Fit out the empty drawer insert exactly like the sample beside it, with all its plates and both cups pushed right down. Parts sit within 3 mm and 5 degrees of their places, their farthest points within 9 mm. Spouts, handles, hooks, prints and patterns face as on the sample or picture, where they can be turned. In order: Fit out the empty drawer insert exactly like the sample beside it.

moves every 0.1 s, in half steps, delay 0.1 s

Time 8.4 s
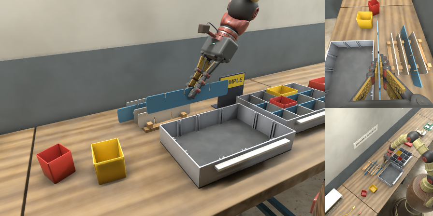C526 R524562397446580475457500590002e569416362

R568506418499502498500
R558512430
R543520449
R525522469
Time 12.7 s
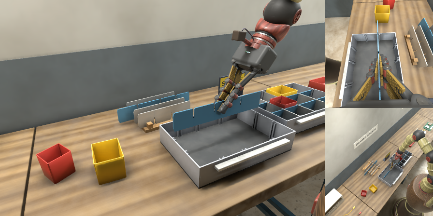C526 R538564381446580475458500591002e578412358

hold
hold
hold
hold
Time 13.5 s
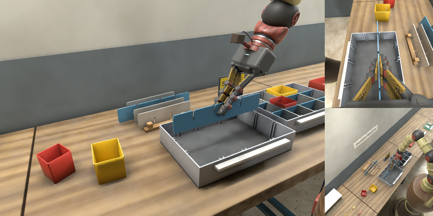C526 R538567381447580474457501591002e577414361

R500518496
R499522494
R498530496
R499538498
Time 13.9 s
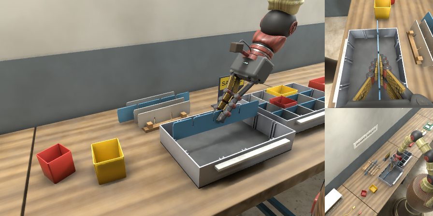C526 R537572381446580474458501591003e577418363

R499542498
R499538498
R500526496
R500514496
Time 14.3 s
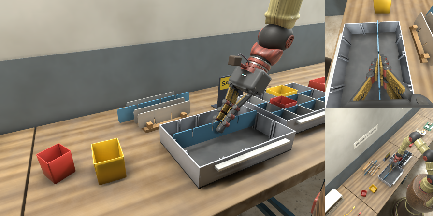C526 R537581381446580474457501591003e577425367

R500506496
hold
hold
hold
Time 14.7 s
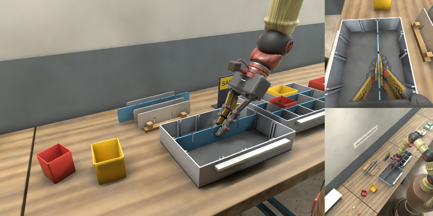C526 R537583381447581474458501591002e576427368

R499492498
R501490497
R501490497
hold
hold
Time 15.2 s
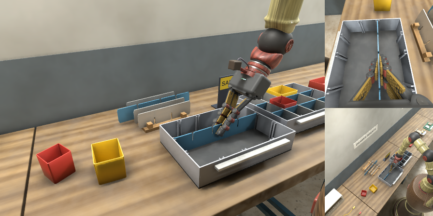C526 R537582381447580474458501591002e577427367

hold
R499484498
R499472498
R501454497
R500444496
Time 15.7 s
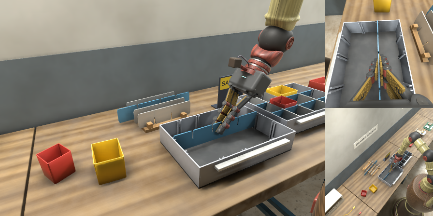C526 R537580381447580474458501591002e577425366

R500436496
R498438496
R499448498
R499462498
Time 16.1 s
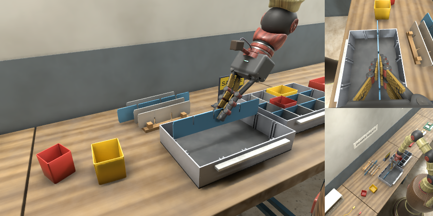C526 R537568381447581474458501591002e577413360

R501480497
Re496496509
R499496498
hold
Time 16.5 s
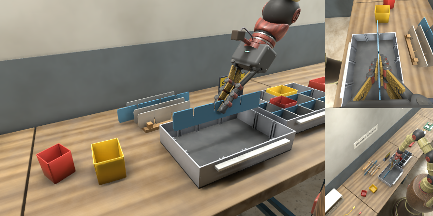C526 R538564381447580474458501591002e577411359

R500500496
R500512496
R499526498501500502500
R497526499
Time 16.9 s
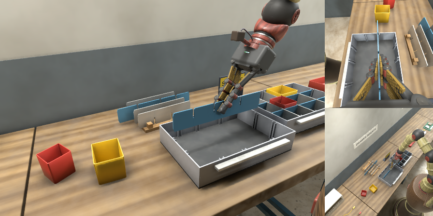C526 R538565381447580474458501591002e577412360

R500520500
R499516498
R500522496
R498530496
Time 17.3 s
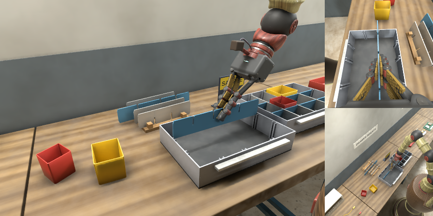C526 R537571381446580474458501591002e577417363

R499540498
R497542499
R499538498
R499526498
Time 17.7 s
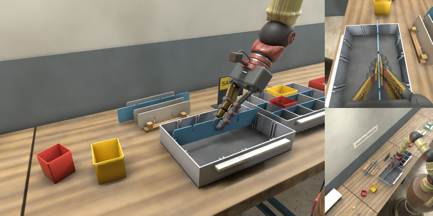C526 R537579381446580474458501591003e577424366

R499516498
hold
R499500498
hold
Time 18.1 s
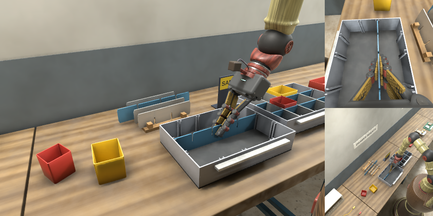C526 R537583381446580474458501591003e577427368

hold
R498506496
R496514497
R496516497
hold
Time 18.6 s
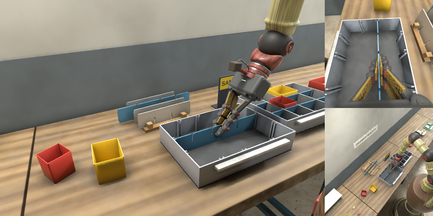C526 R537583381445580474458500591002e577428368

R498510496
R499506498
R499504498
hold
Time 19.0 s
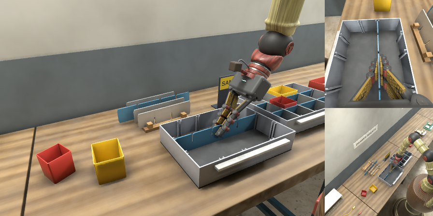C526 R537583381445579474457501591002e577429369

hold
R499498498
R501494497
hold
hold
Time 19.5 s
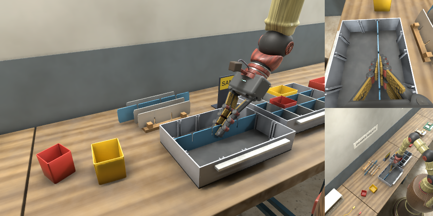C526 R537583381446580474458501591002e577428368

hold
R499496498502500499512
hold
hold
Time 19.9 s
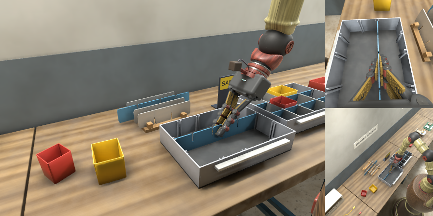C526 R537583381446580474458501591002e577427368

hold
hold
hold
hold
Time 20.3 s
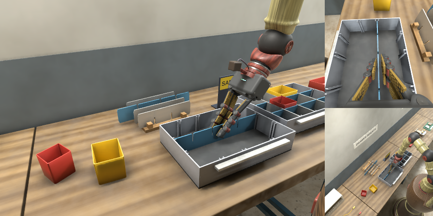C526 R537583381446580475458500591018e577427368

hold
R500484496
R500462496
R495436503
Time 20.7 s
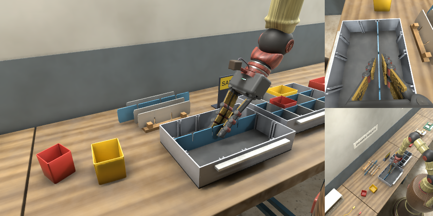C526 R537582381446580475458500591018e577427368

R488414511
R469412527
R451428545500498500500
R434454561
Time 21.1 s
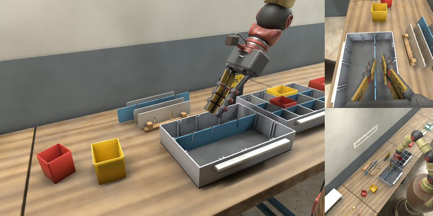C526 R534566385446581475458500591018e575415361

R428472571
R427486571500498500500
R427490573
R427494571500498500500
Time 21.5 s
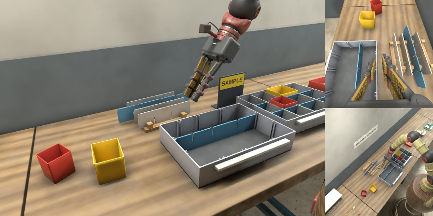C526 R519561400447581474456501590018e567415362

R427494571
R427498571503498501500
R427500571
R433506566
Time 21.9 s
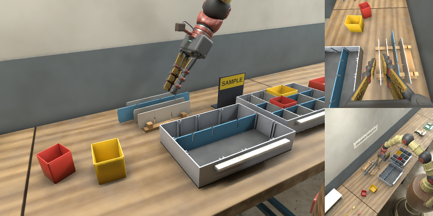C526 R504561415448581473455501589018e558423367

R442510557
R458514540502500499500
R474516524
R488512508
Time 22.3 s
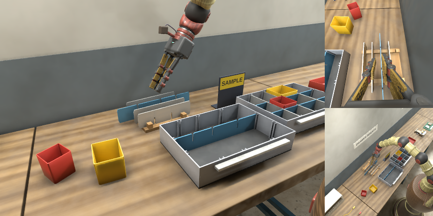C526 R493564426449582473454501589018e552434371

R498504501
hold
R501498497501500502500
hold
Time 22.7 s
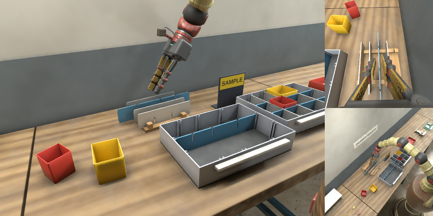C526 R492566427448581473454500589018e551437372

hold
R501514497
R501534497
R500550496
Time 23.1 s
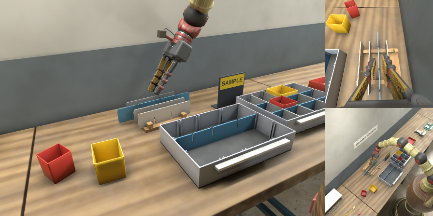C526 R492568427448581473454500589018e551438373

R499550498
R501546497
R501536497
R500524496
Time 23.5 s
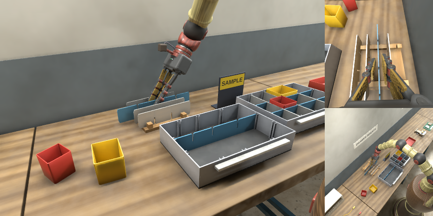C526 R492579428448581473454500589018e550446375

R500514496
R501506497
hold
hold
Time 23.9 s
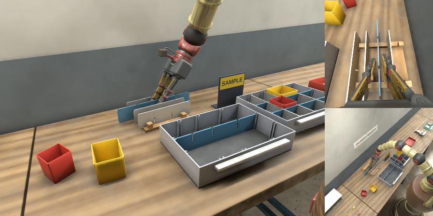C526 R492582427448581473454500589018e550450376

hold
hold
R498496496500500500482
hold
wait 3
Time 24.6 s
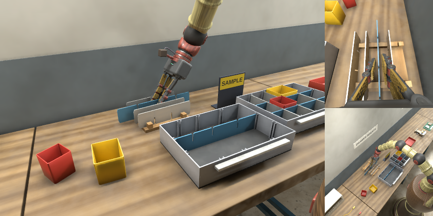C526 R492582427448581473454500589017e550450376

hold
hold
hold
hold
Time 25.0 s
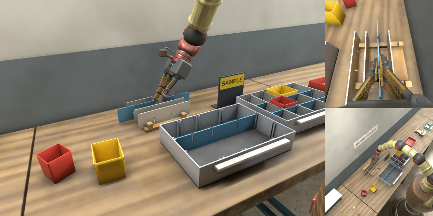C526 R492582427448581473454500589003e550450376

hold
R501492497
R501470497
R501442497
R504412491500494500500
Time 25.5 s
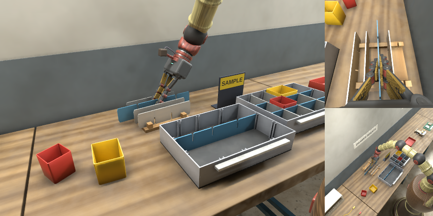C526 R492579428448581473454500589002e550445375

R510402484500484500500
R515424477500472500500
R518458470499464498500
R521486467497458499500
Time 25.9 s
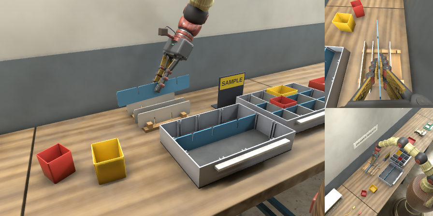C526 R494564425451581469446499584002e551436372

R522492468500458500500
R523498466500458500500
R525496465500458500500
R525496465500458500500
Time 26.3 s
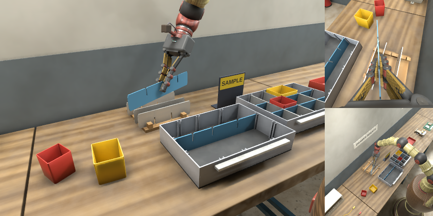C526 R498562419462581456424500565002e550437372

R523496466500460500500
R522496468500460500500
R522496468499458498500
R522496468499458498500
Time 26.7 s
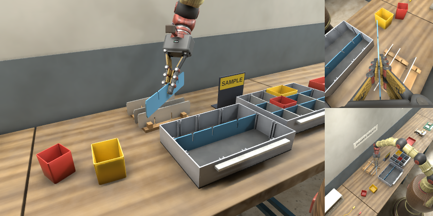C526 R504562412478581446407499537002e546439372

R521498467500460500500
R523498466500460500500
R524496468500460500500
R525494469502458499500
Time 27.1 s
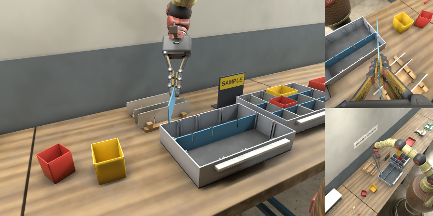C526 R508562407492581442401500513002e543439371

R522496468502458499500
R524496468499460498500
R524496468499460498500
R523496470500460500500
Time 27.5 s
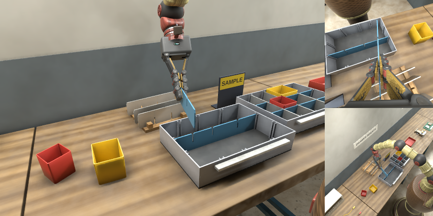C526 R513562400511581443402500480002e538435367

R523496470500460500500
R522496468500460500500
R523496470500458500500
R523496470500458500500
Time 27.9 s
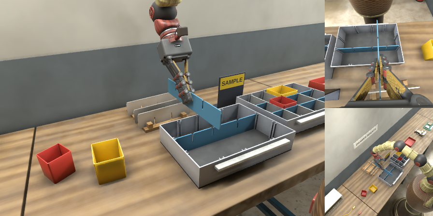C526 R518562394527582449412499453002e534431362

R523496470499460498500
R525496469501460497500
R524496472502460499500
R525496469500460500500
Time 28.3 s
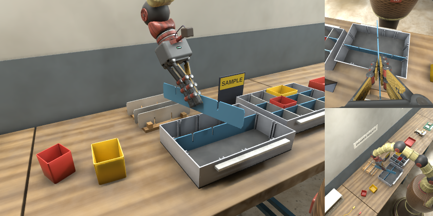C526 R522562389539581457427500432002e531427358

R523496470500460500500
R524496472500458500500
R524496472500458500500
R524496472499460498500
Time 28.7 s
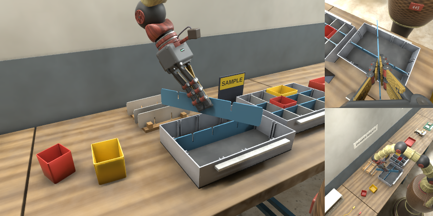C526 R526562383550582471449500414002e528421351

R524496472499460498500
R524496472500460500500
R524496472500460500500
R524496472500460500500
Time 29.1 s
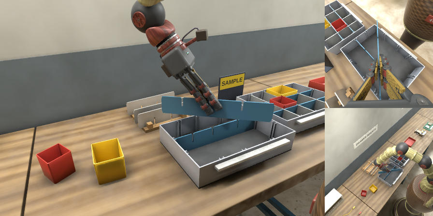C526 R531562377557582488480500402002e526415342

R524496472500460500500
R524496472500460500500
R524496472500460500500
R524498472499460498500
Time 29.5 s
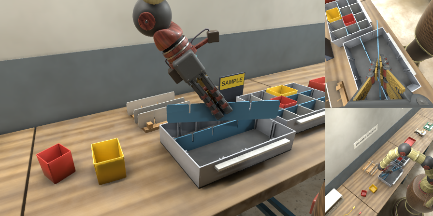C526 R536562372558582505509500400002e525410335

R522500473500460500500
R520508474500466500500
R516514478500472500500
R513520486500480500500
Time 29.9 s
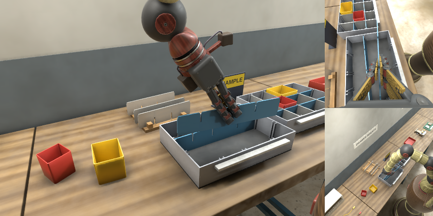C526 R539563367555581519532500405002e525408330

R508520494500488500500
R505512497
R502502499
hold
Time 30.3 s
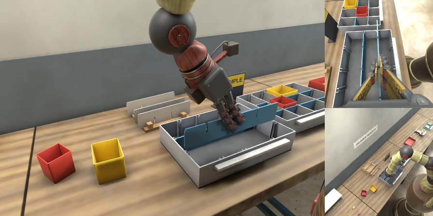C526 R541568365553581524541500409002e524410329

hold
hold
hold
R504496500
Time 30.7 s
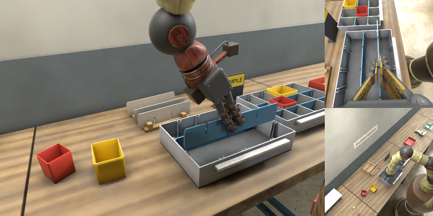C526 R541568365553581524541500409002e524410329

R505496502
hold
hold
hold
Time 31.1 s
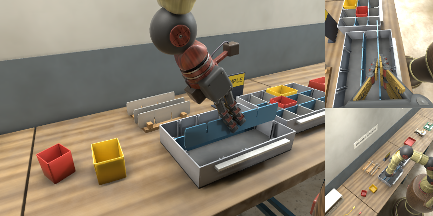C526 R541567365553581524541500409002e524410330

R504502503
R506508504500498500500
R505512502
R504512500
R504516498
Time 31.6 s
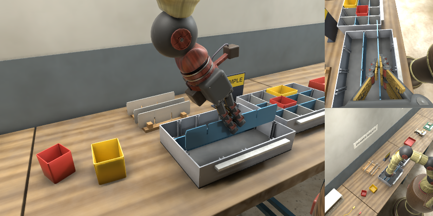C526 R542570366553581524542500409002e524412331

R504522498
R503532501
R503538501
R503542501
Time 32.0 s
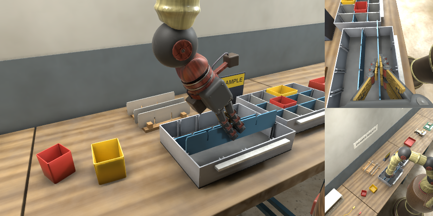C526 R542575366553581524542499409003e521418333

R501538502
R501528502
R500516500
R501506502
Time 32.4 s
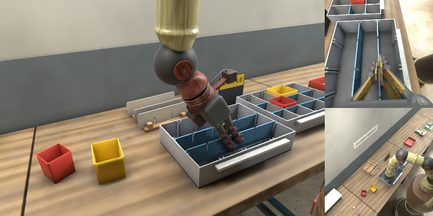C526 R542583366553581524542499409003e519424335

Re478502518
hold
hold
R503506501
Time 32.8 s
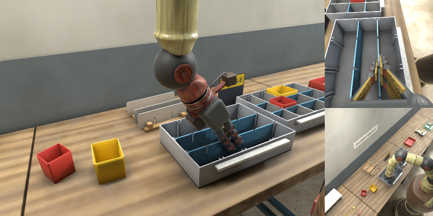C526 R542584366553581524542499409002e518425336

R504514503
R504516503
hold
R504510503499500503500
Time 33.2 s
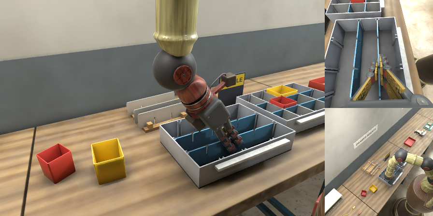C526 R542584366554580525542500409003e518425336

R503504501
hold
R503502501
hold
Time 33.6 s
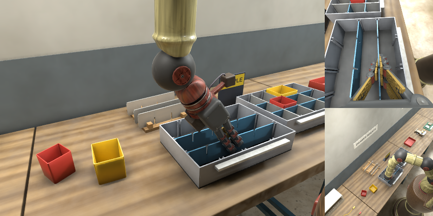C526 R542584366554580524542499409002e518425336

hold
R501498502
R501496502
hold
hold
